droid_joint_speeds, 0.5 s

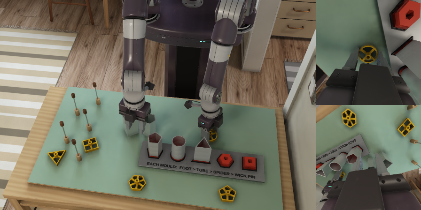R joints -6 45 14 76 -1 43 21, 552 -138 1015, 4 -1 -100, -25 -97 0, 39. L joints -13 32 58 68 -18 22 90, 447 130 884, 6 10 -99, 87 -50 0, 55. Torso joints 817. Base. Camera 1287 51 2018, -64 -10 -76, -15 99 0

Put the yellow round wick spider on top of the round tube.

[0.49, -0.13, 0.07, 0.12, 0.06, -0.22, -0.75, 0.58, -0.07, -0.35, -0.24, 0.21, 0.21, 0.34, -0.44, 0.52, 0.000, 0.000, 0.000, 0.000]
